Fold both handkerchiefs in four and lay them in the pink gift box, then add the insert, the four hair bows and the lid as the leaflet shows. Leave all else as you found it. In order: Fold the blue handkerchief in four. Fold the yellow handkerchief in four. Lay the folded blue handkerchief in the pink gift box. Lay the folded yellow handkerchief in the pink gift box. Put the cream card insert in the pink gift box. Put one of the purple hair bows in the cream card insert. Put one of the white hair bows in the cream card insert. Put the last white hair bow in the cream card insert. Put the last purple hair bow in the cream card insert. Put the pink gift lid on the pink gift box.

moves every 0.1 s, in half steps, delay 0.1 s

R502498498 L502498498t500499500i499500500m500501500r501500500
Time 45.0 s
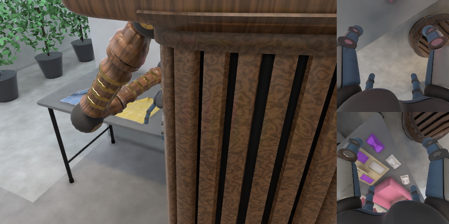C531 R597676499500600500402500519195t500390679i609500679m500609679r391500679e548620407 L496677521500600500598500481195t500610679i610500679m500390679r390500679e430617441

R502496498t500506500i494500500m500494500r506500500 L502496498t500494500i494500500m500506500r506500500
R502494498t500512500i489500500m500489500r511500500 L500492498t500488500i488500500m500512500r512500500
R502494496i489500500m500489500r511500500 L500492498t500489500i488500500m500512500r512500500
Rt500509500i489500500m500489500r511500500 Lt500491500i489500500m500511500r511500500
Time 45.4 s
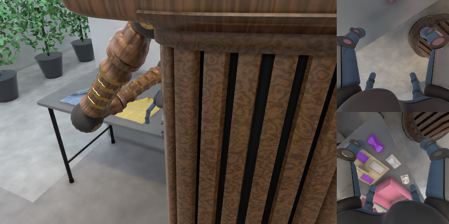C531 R597675498500600500402500519179t500401679i599500679m500599679r401500679e549620407 L496676521500600500598500481178t500599679i599500679m500401679r401500679e430617441

R500498498t500506500i489500500m500489500r511500500 Lt500494500i489500500m500511500r511500500
Rt500505500i489500500m500489500r511500500 Lt500495500i489500500m500511500r511500500
Rt500505500i489500500m500489500r511500500 Lt500495500i489500500m500511500r511500500
Rt500507500i489500500m500489500r511500500 Lt500493500i489500500m500511500r511500500
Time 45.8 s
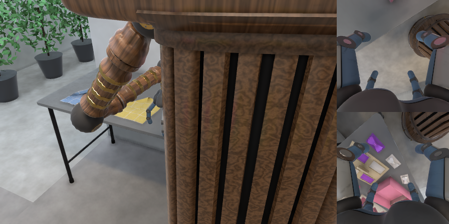C531 R597675499500600500402500519159t500408679i587500679m500587679r413500679e548619407 L496676521500600500598500481158t500592679i586500679m500414679r414500679e430617441

Rt500508500i489500500m500489500r511500500 L502498496t500492500i489500500m500511500r511500500
R504498496t500508500i489500500m500489500r511500500 L504496494t500491500i488500500m500511500r512500500
Rt500508500i489500500m500489500r511500500 Lt500491500i488500500m500512500r512500500
Rt500509500i489500500m500489500r511500500 Lt500491500i488500500m500512500r512500500
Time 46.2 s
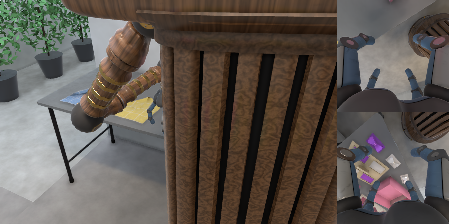C531 R597675498500600500402500519136t500418679i574500679m500574679r426500679e549620407 L496676520500600500598500481135t500581679i573500679m500427679r427500679e430617441

Rt500509500i488500500m500488500r512500500 Lt500491500i488500500m500512500r512500500
Rt500509500i488500500m500488500r512500500 Lt500491500i488500500m500512500r512500500
Rt500509500i488500500m500488500r512500500 Lt500491500i488500500m500512500r512500500
Rt500511500i487500500m500487500r513500500 Lt500489500i488500500m500512500r512500500
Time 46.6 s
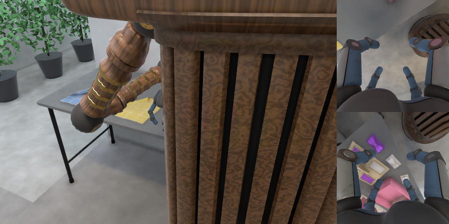C531 R597675498500600500402500519112t500429679i560500679m500560679r440500679e549620407 L496676520500600500598500481109t500570679i559500679m500441679r441500679e430617441

Rt500512500i487500500m500487500r513500500 Lt500488500i487500500m500513500r513500500
R502500496t500512500i487500500m500487500r513500500 Lt500488500i487500500m500513500r513500500
Rt500513500i487500500m500487500r513500500e500492500 Lt500487500i487500500m500513500r513500500e500492500
Rt500513500i487500500m500487500r513500500e502486500 Lt500487500i487500500m500513500r513500500e502486498
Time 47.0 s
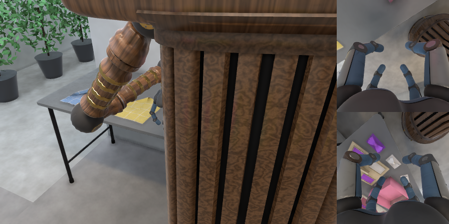C531 R598675498500600500402500519082t500444679i545500679m500545679r455500679e549619407 L496676520500600500598500481080t500555679i544500679m500456679r456500679e430616441

R500500498t500513499i489500499m500489499r511500499e502482498 L500500498t500487500i494500500m500506500r506500500e502482498
Rt500513499i493500499m500493499r507500499e504480496 Lt500487500i494500500m500506500r506500500e502480496
Rt500513500i496500500m500496500r504500500e504476496 Lt500487500m500504500e504476496
Rt500501500i496500499m500496499r504500499e504472496 Lt500494497i488500496m500512496r512500496e504472496
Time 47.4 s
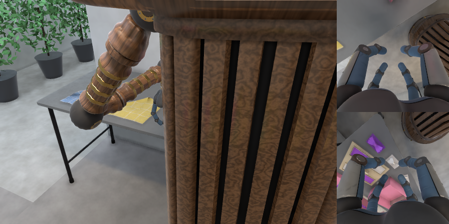C531 R597675498500600500402500519055t500460679i535500679m500535679r465500679e549614406 L496676520500600500598500481055t500539679i536500679m500464679r464500679e430612440

Rt500508497i484500494m500484494r516500494e504468496 Lt500498499i498500499m500502499r502500499e506470494
Rt500503500i499500500m500499500r501500500e506466496 Lt500498500e506468494
Rt500509498i492500497m500492497r508500497e506466496 Le506466496
Rt500514494i484500492m500484492r516500492e506466496 Li502500501m500498501r498500501e506466496
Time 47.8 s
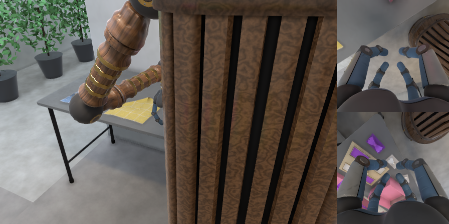C531 R597675498500600500402500519039t500468677i527500676m500527676r473500676e551607405 L496676520500600500598500481048t500534679i533500678m500467678r467500678e432605439

Rt500500501i506500502m500506502r494500502e508466498 Le508466496
R502500498e508464498 Le508466496
Re508464498 Le508466496
Re508464498 Le508466498
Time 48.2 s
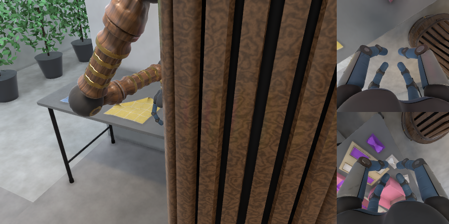C531 R597675498500600500402500519045t500467679i532500678m500532678r468500678e552599404 L496676520500600499598500481048t500534679i534500679m500466679r466500679e433597438

Re508464500 Le508466498
Re508464500 Le510466501
Re508468500 Le508468500
Re506474500 Le508474500
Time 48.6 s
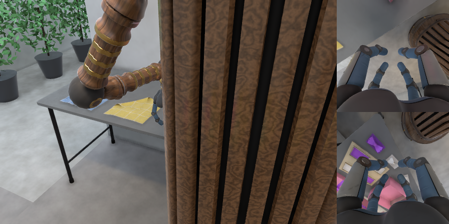C531 R597675498500600500402500519048t500466679i534500679m500534679r466500679e554592404 L496676520500600500598500481048t500534679i534500679m500466679r466500679e435589438

R502496498e506480502 L502496498e506480500
Re504484502 Le504484500
hold
R500498496e502492500 Le502494500
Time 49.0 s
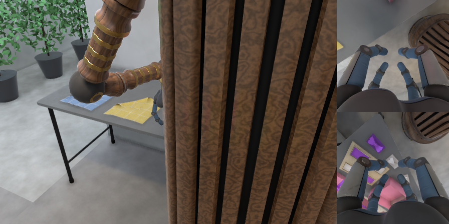C531 R597675498500600500402500519048t500466679i534500679m500534679r466500679e555588404 L496676520500600500598500481048t500534679i534500679m500466679r466500679e436586438

hold
hold
hold
hold
hold
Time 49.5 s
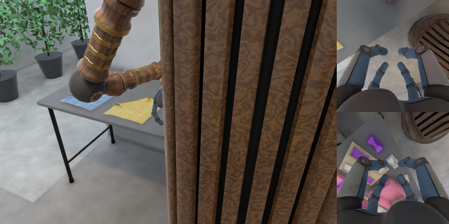C531 R597675498500600500402500519048t500466679i534500679m500534679r466500679e555588404 L496676520500600500598500481048t500534679i534500679m500466679r466500679e436586438

B500502500
B501505499
B502508498
B503512498
B504515498
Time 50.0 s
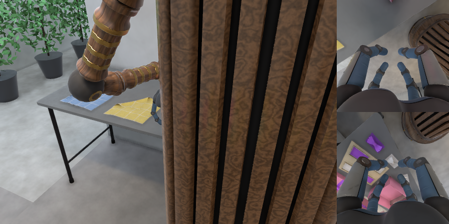C531 R596675499500600500402500519048t500466679i534500679m500534679r466500679e552588406 L495676522500600500598500481048t500534679i534500679m500466679r466500679e433586439

B505518497
B505521497
B506524497
B507527496
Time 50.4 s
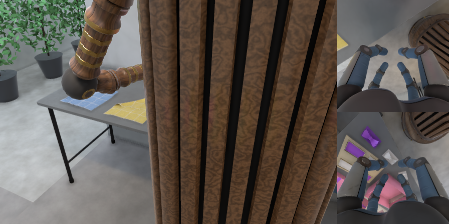C531 R588675502500600500402500520048t500466679i534500679m500534679r466500679e543588410 L488676526500600500598500480048t500534679i534500679m500466679r466500679e425586445

B508530495
B508533495
B509535494
B509538494
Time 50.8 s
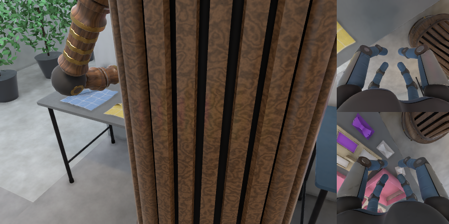C531 R576675509500600500402500522048t500466679i534500679m500534679r466500679e530588416 L475676534500600500598500478048t500534679i534500679m500466679r466500679e413586453

B510540494
B511543493
B511545493
B512547493
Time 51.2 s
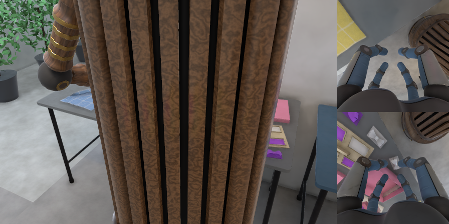C531 R563675515500600500403500524048t500466679i534500679m500534679r466500679e513588425 L463676542500600500597500476048t500534679i534500679m500466679r466500679e397586464

B513549492
B513551492
B513552492
B513554491
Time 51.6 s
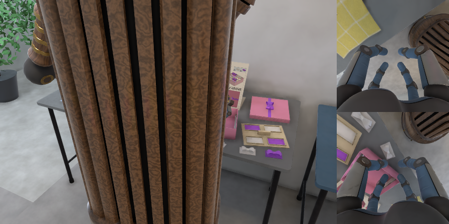C531 R545675525500600500403500526048t500466679i534500679m500534679r466500679e494588436 L446676554500600500597500474048t500534679i534500679m500466679r466500679e378586478

B514555491
B514556491
B515557491
B515559491
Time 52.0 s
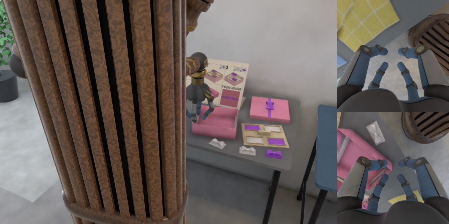C531 R526675536500600500404500529048t500466679i534500679m500534679r466500679e472588448 L428676568500600500596500471048t500534679i534500679m500466679r466500679e357586494

B515559491
B515559491
B515560490
B515560490
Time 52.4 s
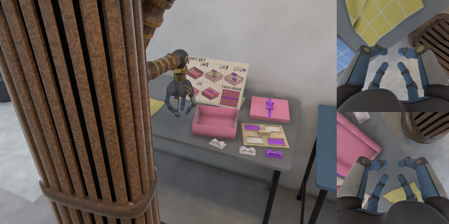C531 R503675550500600500405500532048t500466679i534500679m500534679r466500679e449588462 L406676585500600500595500468048t500534679i534500679m500466679r466500679e336586511

B515560491
B515559491
B515559491
B515558491
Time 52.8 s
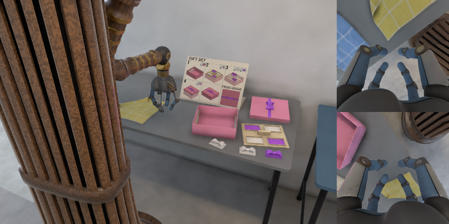C531 R486675561500600500406500534048t500466679i534500679m500534679r466500679e427588477 L390676599500600500594500466048t500534679i534500679m500466679r466500679e315586529

B515558491
B515557491
B514556491
B514554491
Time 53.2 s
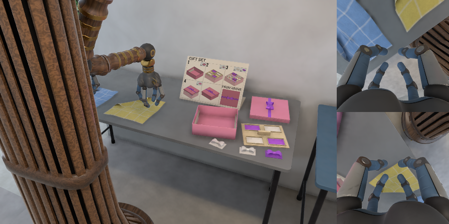C531 R467675574500600500407500537048t500466679i534500679m500534679r466500679e406588492 L372676615500600500593500463048t500534679i534500679m500466679r466500679e296586547

B513553491
B513551492
B512550492
B512548493
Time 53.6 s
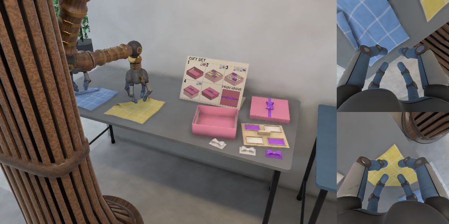C531 R449675588500600500408500539048t500466679i534500679m500534679r466500679e387588505 L355676631500600500592500461048t500534679i534500679m500466679r466500679e278586563

B512546493
B511543493
B510541493
B510539494
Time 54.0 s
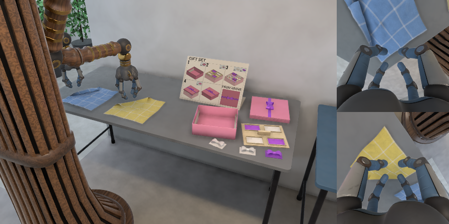C531 R436675598500600500409500541048t500466679i534500679m500534679r466500679e371588517 L343676643500600500591500459048t500534679i534500679m500466679r466500679e264586578

B510536495
B508533495
B507531495
B507528495
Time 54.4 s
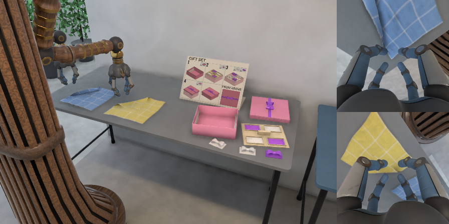C531 R425675607500600500410500543048t500466679i534500679m500534679r466500679e360588527 L333676653500600500590500457048t500534679i534500679m500466679r466500679e253586589

B507525496
B506522497
B505519497
B504516497
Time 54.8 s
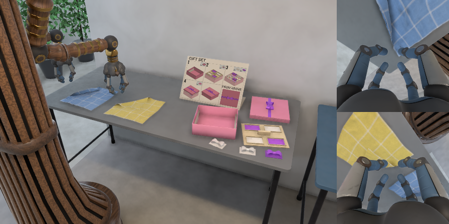C531 R418675613500600500410500544048t500466679i534500679m500534679r466500679e352588534 L326676660500600500590500456048t500534679i534500679m500466679r466500679e246586597

B503513498
B502509499
B501506499
hold
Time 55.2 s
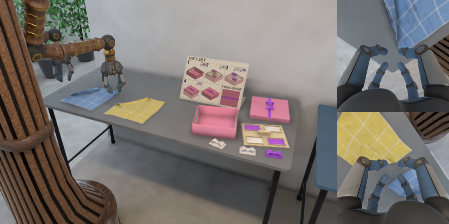C531 R414675616500600500410500544048t500466679i534500679m500534679r466500679e348588536 L323676664500600500590500456048t500534679i534500679m500466679r466500679e243586600

hold
hold
hold
hold
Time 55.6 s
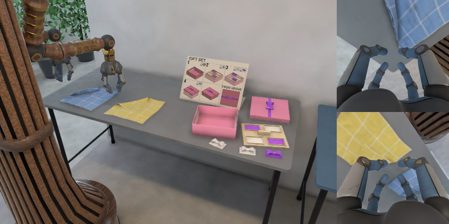C531 R414675616500600500410500544048t500466679i534500679m500534679r466500679e348588536 L323676664500600500590500456048t500534679i534500679m500466679r466500679e243586600

hold
hold
hold
L502498496
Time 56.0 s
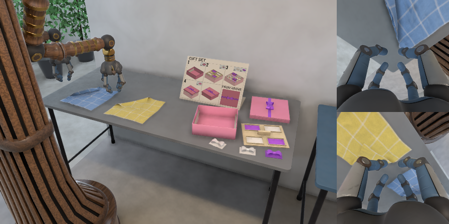C531 R414675616500600500410500544048t500466679i534500679m500534679r466500679e348588536 L323676664500600500590500456048t500534679i534500679m500466679r466500679e243586600

L500500494
L498500492
L498500492
L498502492498500498500
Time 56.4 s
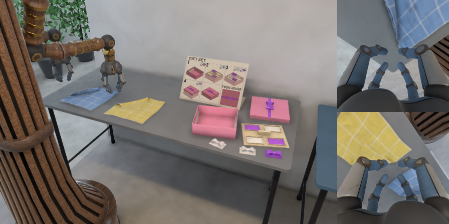C531 R414675616500600500410500544048t500466679i534500679m500534679r466500679e348588536 L323676663500600500590500456048t500534679i534500679m500466679r466500679e243586599

L496504492
L497504490e503506490
L497502490498500500500e505506488
L497504488e503504490
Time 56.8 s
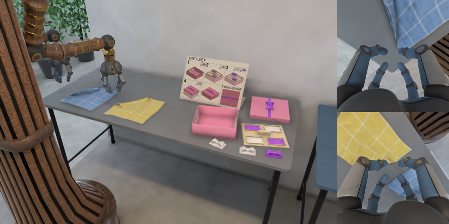C531 R414675616500600500410500544048t500466679i534500679m500534679r466500679e348588536 L322678661501600498590498456048t500534679i534500679m500466679r466500679e243586597

L497506486498502498500e501504490
L497506484498502498500e501506488
L495504484498500498500e501504488
L495506484496500498500e501504488
